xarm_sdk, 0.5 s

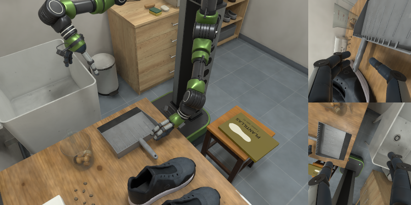R 639 69 321, 0 0 -100, 46 -89 0, 126, tips 0 -75 146, 12 74 147, -12 74 147. L 492 405 77, 91 -7 -40, -41 -15 -90, 43, tips 0 31 145, 12 -29 147, -12 -29 146. Camera 840 868 918, -40 -55 -73, -81 59 0
right.set_servo_cartesian([639.2, 69.2, 320.8, 180.0, -0.2, 27.4])
right.set_gripper_position(850)
right.move_thumb(0.0, -74.8, 145.6)
right.move_index(11.5, 73.6, 146.7)
right.move_middle(-11.5, 73.6, 146.7)
left.set_servo_cartesian([492.1, 405.5, 76.8, -114.2, -9.5, -90.0])
left.set_gripper_position(292)
left.move_thumb(0.0, 31.1, 145.4)
left.move_index(11.5, -29.4, 146.6)
left.move_middle(-11.5, -29.3, 146.4)

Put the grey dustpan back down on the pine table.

right.set_servo_cartesian([639.3, 69.1, 320.8, 180.0, -0.3, 27.3])
left.set_servo_cartesian([455.4, 407.6, 156.1, -113.9, -9.5, -90.0])
left.set_gripper_position(296)
left.move_thumb(0.0, 31.1, 145.7)
left.move_index(11.5, -29.8, 146.7)
left.move_middle(-11.5, -29.5, 145.9)
